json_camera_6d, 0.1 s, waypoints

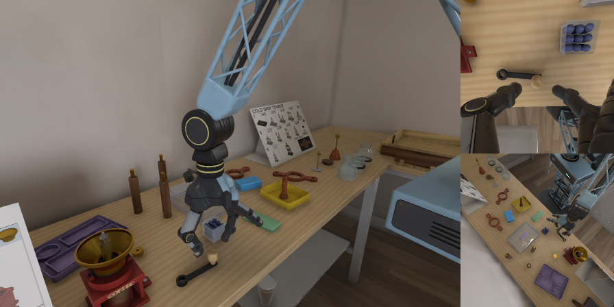R -41 208 591, 1 94 34, 78 -22 59, 54, tips 0 -40 176, 30 124 157, 0 37 178, -30 125 157. Camera 467, -1 -94 -34
{"arm": {"position": [-0.041, 0.208, 0.591], "rotation": [-0.627, -0.260, 0.734, 0.779, -0.216, 0.589], "gripper": 0.054, "thumb": [0.000, -0.040, 0.176], "index": [0.030, 0.124, 0.157], "middle": [0.000, 0.037, 0.178], "ring": [-0.030, 0.125, 0.157]}}

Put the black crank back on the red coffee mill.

{"arm": {"position": [-0.042, 0.213, 0.592], "rotation": [-0.629, -0.259, 0.733, 0.777, -0.216, 0.591], "gripper": 0.050, "thumb": [0.000, -0.037, 0.176], "index": [0.030, 0.125, 0.157], "middle": [0.000, 0.034, 0.178], "ring": [-0.030, 0.124, 0.157]}}
